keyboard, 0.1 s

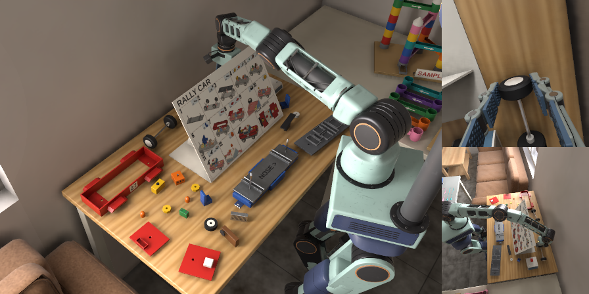R 29 1098 1357, 0 100 0, -77 0 63, 50. Base. Camera 1138, 1 73 69, 100 -1 0

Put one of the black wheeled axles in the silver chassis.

> r10 x9
